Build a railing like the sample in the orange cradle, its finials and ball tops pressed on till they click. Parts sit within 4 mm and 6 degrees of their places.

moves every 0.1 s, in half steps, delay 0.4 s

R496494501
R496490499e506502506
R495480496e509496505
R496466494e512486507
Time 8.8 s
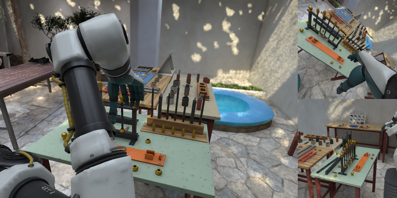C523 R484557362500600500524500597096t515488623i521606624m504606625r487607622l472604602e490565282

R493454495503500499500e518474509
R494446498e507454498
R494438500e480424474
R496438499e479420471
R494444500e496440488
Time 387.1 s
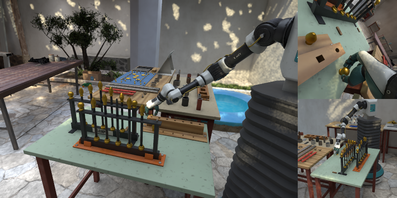C523 R510642517497598520401500485024t515525624i524563625m506564625r490540565l479539559e607557504

R487434483t502526491i498487496m500486494r500500497l500500498
R473428469t502530489i498485495m499485493l500500498
R459426453t503533487i498484494m499483492r500501497l500501498
R452420440t503534486i497483494m499482492
R452414434i497484494
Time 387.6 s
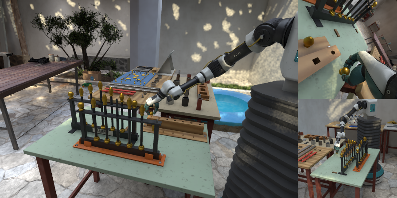C523 R510635517497598520401500486023t515526624i524563625m506564625r490540561l479539555e608551510

R458410429500498500500r499501499l500501499
R465410426500496500500
R475410423500494500500
R483410419500494500500r500501499l500501499
R492412416500494500500
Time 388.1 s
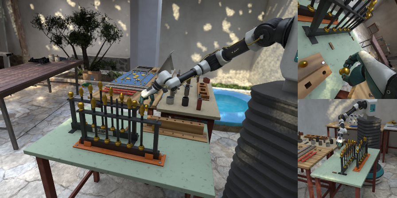C523 R500617506497598520401500486021t515527624i524562625m506564625r490541558l479540552e602544513

R502416413500492500500
R514420409501490498500
R523428408501490498500
R529434402500490500500
R536444400500488500500
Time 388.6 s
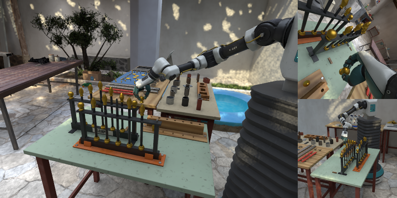C523 R494595487496598520402500481021t515527624i524561625m506565626r490542556l478542551e595540511

R542456396500488500500
R545466395500488500500
R546480391498490499500
R545490389501490498500
R541504387501490498500
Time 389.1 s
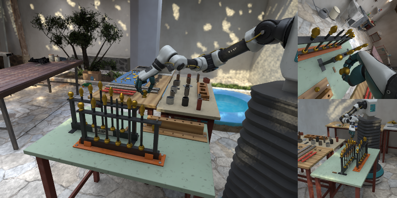C523 R499578463494598520404500473021t515527624i524561625m506565626r490542556l478542551e591547504

R536514390500492500500
R527524403500494500500
R519528420
R512526445500496500500
R506520466500498500500
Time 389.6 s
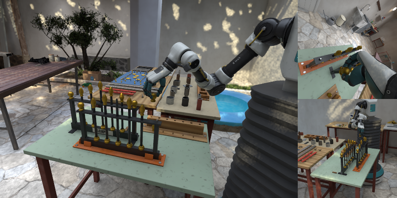C523 R510574437493598519407500464021t515527624i524561625m506565626r490542556l478542551e593571470

R503514486m499481491r500501499
R503508492
hold
hold
hold
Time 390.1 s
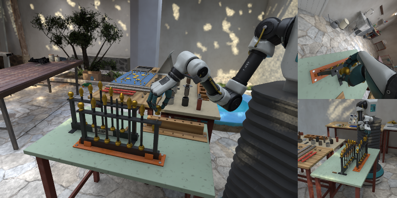C523 R514581419492598519408500461021t515527624i524561625m506565626r490542556l478542551e600578443

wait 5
Rt502533487m501480490
hold
hold
R503500499
R503504499
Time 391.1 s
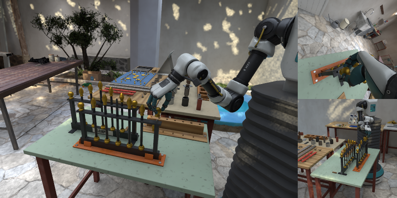C523 R514583418492598519408500461020t515527624i524561625m504564625r490543555l478542551e601578442

R503508499498500499500
R501508498
R501508498498500499500
R503508497498500499500
R503508497
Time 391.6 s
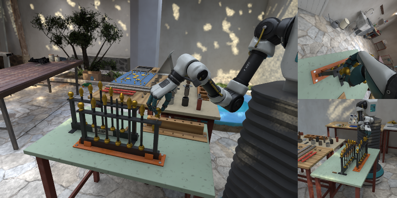C523 R514583418492598519408500461020t514527624i524561625m504564625r490543555l478542551e601578442

R503508499
R503508499
R503508499
R503510499
R502508501
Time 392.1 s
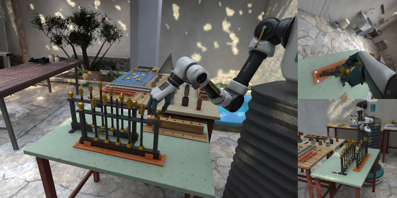C523 R514586418493598517408500461020t514527624i524561625m504564625r490543555l478542551e602579444

R503508499
R503506499
R503504499
R503496499
hold
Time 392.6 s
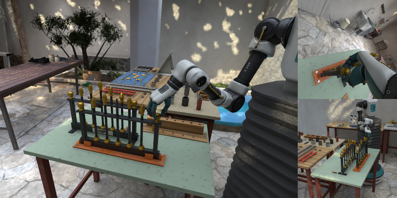C523 R514589418493598517408500461020t514527624i524561625m504564625r490543555l478542551e604579444

hold
hold
hold
hold
hold
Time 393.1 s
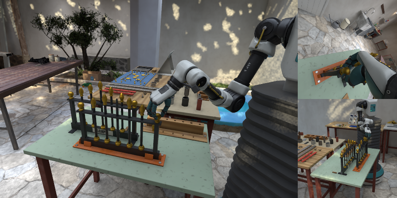C523 R514590418493598517408500461020t514527624i524560625m504564625r490543555l478542551e604579444

R502500501
R502504501
R502506501
R503510499
R501512498
R501514498
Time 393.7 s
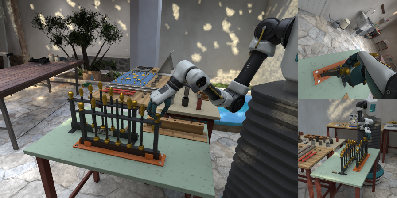C523 R514590418493598517408500461020t514527624i524560625m504564625r490543555l478542551e604579444

R500518500
R502520501
R502522501
R499498497500500500500
R501498498501500498500t506534486m502483492
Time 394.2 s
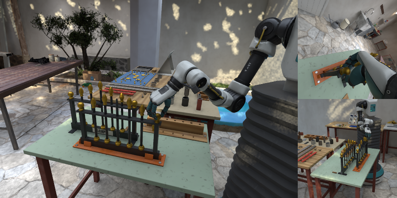C523 R514590418492598517408499461020t513527624i524560624m504564625r490543555l478542551e604579445

hold
hold
hold
hold
R503496499501500498500
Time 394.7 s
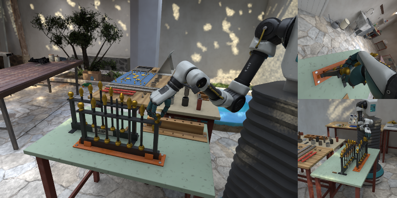C523 R514590418492598517408499461020t514527624i524560624m504564625r490543555l478542551e604579445

R504492499
R503490499
hold
hold
hold
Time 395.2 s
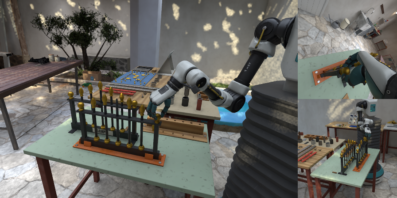C523 R514590418493598517408500461021t515527624i525560625m506565625r490543555l478542551e604579444

Rt503533486m499481491
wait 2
R503496499t501517495i498493497m500490496
R503498499t500499500i500500501m501500500
Rt500498500i500502500m501502500
R504496499t500496500i500504500m500504500
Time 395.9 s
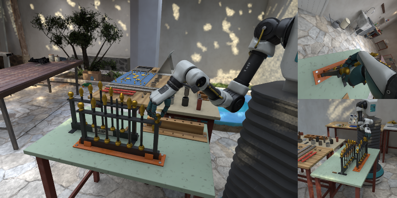C523 R514590418493598517408501461020t515528624i525560625m505565625r490543555l478542551e604579444

R503480499t500491500i501512500m500510500r500499502l500499501
R502460501t500487500i501519500m500515499r500498506l501497503
R502448505t500491500i499515500m500510499r500499504l501498505
R505452515t500496500i498507500r500497504
R507464532m500499500r500499505l500500502
R508480550t500501500l500500503
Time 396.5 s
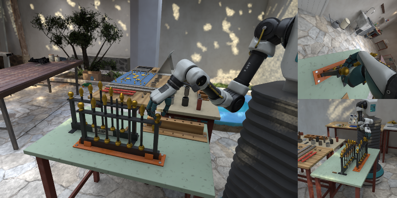C523 R514587418493598517408500461035t515520624i525568625m506572626r490542556l478541551e603579444

R504506565500502500500
R499528574502506501500r500500502l500500503
R496550582502508501500
R496564582500508500500r500500501
R496572582500506500500
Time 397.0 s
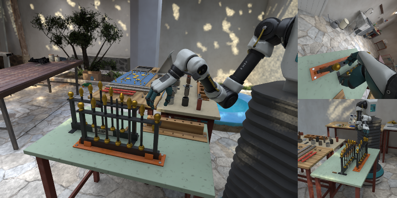C523 R515579425493598518408500461050t515514624i524579625m506579625r490540564l478539557e599577452

R498574580502506501500l501500501
R500576577502506501500
R501578575500506500500
R500578577
R502578577502504501500
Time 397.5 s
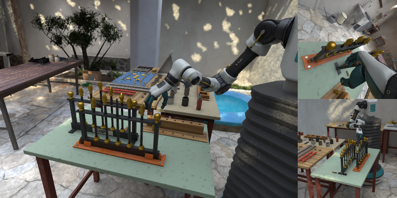C523 R513594446494598519406501466049t515515624i524579625m506579625r490540566l478539559e603571483

R502578575502504501500
R504576572501504503500
R505568562499504502500
R506558549
R504542531500502500500
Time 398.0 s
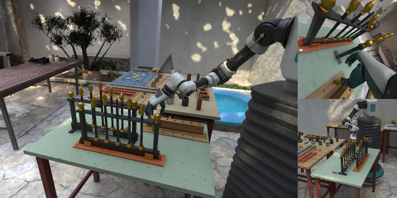C523 R514615466495598520404501470049t515515624i524579625m506579625r490540566l479539560e610562500

R502528518
R500514506
R499506502
R500502500
hold
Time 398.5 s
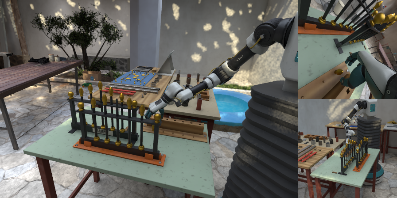C523 R514630479495598519404501473049t515515624i524579625m506579625r490540566l479539560e613562502

hold
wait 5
R499498497
hold
hold
hold
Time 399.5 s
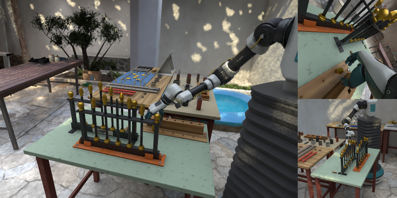C523 R514632480495598520404501473049t515515624i524579625m506579625r490540566l479539560e614563501

R501506498t500505500i500495500m500495500
R501518496502500501500
R499528496i500495500
R499532496t500503500i500495500m500495500
R499526497t500503500i500495500m500495500
R503520499i500495500
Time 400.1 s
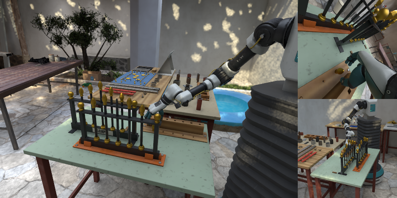C523 R514632480495598520404501473048t515515624i524578625m506578625r490540566l479539560e614563500

Rt500503500i500495500m500495500
Rt500503500i500495500m500495500
Rt500503500i500495500
Rt500504500i500495500m500495500
Ri500495500m500495500
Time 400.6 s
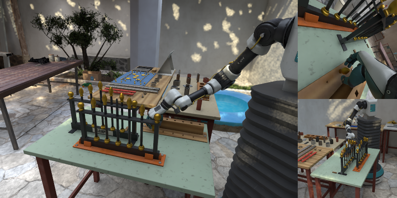C523 R514640480495598520404501473034t515521624i524570625m506570625r490540566l479539560e614568495

Rt500504500i500495500
R501498498t500504500i500495500m500495500
Rt500501500i500499500m500499500
Rt501511497i499495498m500495497r500500499l500500499
R501488498t502522493i498490496m500490495r500500497l500500497
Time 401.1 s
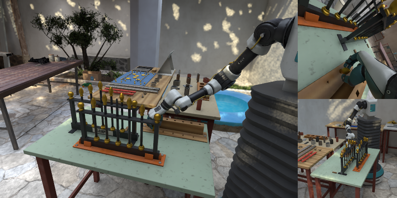C523 R514640480495598520404501473022t515526624i524562625m506563625r490540566l479539560e614568494

R500466500t503529489i498486494m499487493
R499442497m499487494r500500497
R496428494t502528490i497486495m499485494r500500497l501501498
R490416486500498500500m500485493r500500497l501501498
R481402476500496500500t502527490r500500497l501501498
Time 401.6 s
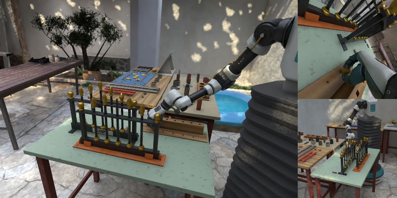C523 R514640480495598520404501473018t516527624i524560625m506561625r490540565l479539559e614568495

R474394467500494500500r500500497l500500498
R471392464
R469392463500496500500r500501497l500500498
R465392462500496500500
R461392460
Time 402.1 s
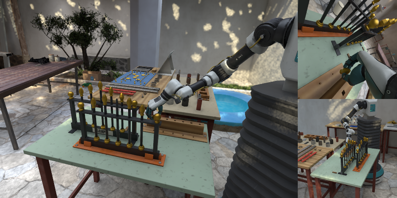C523 R512622478494598520404500472016t516529624i523559625m506561625r490540561l479540555e611558505

R459396460r499501499l500501499
R458398457
R455400454
R450406450r500502499l500501499
R445412446500502500500
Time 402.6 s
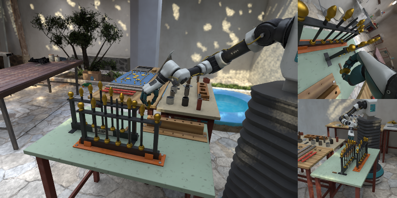C523 R503595469493598520405500468016t516529624i523559625m506561625r491541557l479540552e599548508

R441420440500504500500
R437428433500506500500
R434444425502506501500
R430462417502504501500
R436482417502504501500
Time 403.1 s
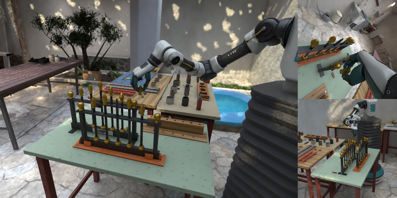C523 R491572458494598520405500469016t516529624i523559625m506561625r490543556l478542551e583555489

R446500427
R462512446
R476516466
R487514483
R496510492
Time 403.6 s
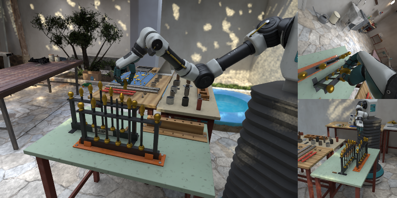C523 R474560439496598520404501472016t516529624i523559625m506561625r490543556l478542551e566552451

R501506496t501527490i498487495
hold
hold
hold
hold
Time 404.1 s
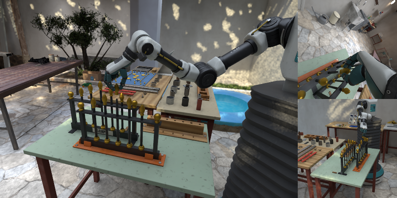C523 R468564430495598520404501473016t516529624i523559625m506561625r490543556l478542551e564549441

hold
hold
hold
R504494501
R506494502
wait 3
R503498499
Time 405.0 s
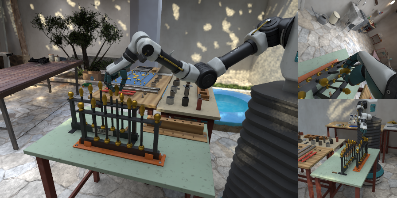C523 R468564430495598520404501473016t515529624i524559625m506561625r490543556l478542551e564549441

R501502498
R500506500501500498500
R500508500
R500508500
R502508501
R504508499
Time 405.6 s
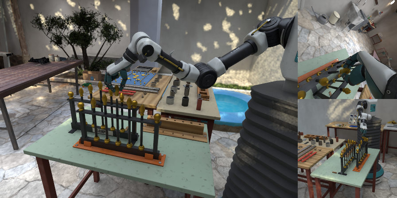C523 R468565430495598520404501473016t515529624i524559625m506561625r490543556l478542551e564549441

R504508499
R503508499
R503508499
R503512499
R503496499
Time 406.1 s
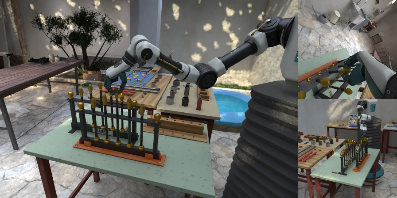C523 R467568431496598521404502473016t515529624i524559625m506561625r490543556l478542551e565550441

Rt503527490m499484492
hold
hold
hold
hold
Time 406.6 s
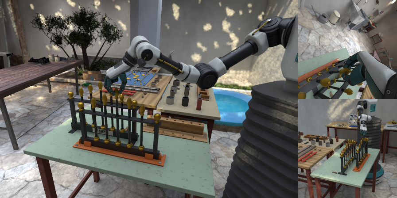C523 R467568430496598521404502473016t514529624i524558625m506561625r490543556l478542551e565550441

R504488499
R504480501
R504476501
R504480499
R504486499
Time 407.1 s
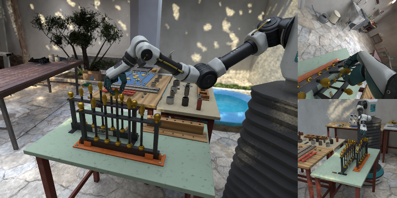C523 R467568431496598521404502473015t515529624i523558625m504561625r490543556l478542551e565550441

R504488499
hold
hold
hold
hold
